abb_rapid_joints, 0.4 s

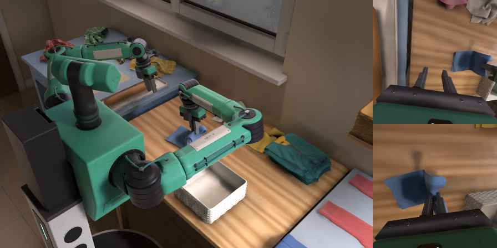R joints 96 12 -99 95 -87 91 -104, 540 16 92, 1 -17 -99, 11 -98 17, 9. L joints 94 66 -84 112 102 -84 45, 538 307 174, 8 -26 -96, -3 -96 26, 36. Torso joints 509. Base. Camera -335 -861 1114, 54 57 -62, 73 -69 0
T_ROB_R: MoveAbsJ [96.4,11.7,-99.1,94.8,-86.6,91.1,-104.0], vmax, fine, tool0;
T_ROB_R: g_MoveTo 8.6;
T_ROB_L: MoveAbsJ [93.6,66.4,-84.0,111.9,102.0,-83.8,44.7], vmax, fine, tool0;
T_ROB_L: g_MoveTo 36.2;
Set_torso [509.3];
Set_base [0.0,0.0,0.0];

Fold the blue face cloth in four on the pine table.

T_ROB_R: MoveAbsJ [97.2,8.1,-99.2,92.1,-85.7,93.4,-103.3], vmax, fine, tool0;
T_ROB_R: g_MoveTo 4.8;
T_ROB_L: MoveAbsJ [93.6,66.4,-84.0,111.9,102.0,-83.7,44.8], vmax, fine, tool0;
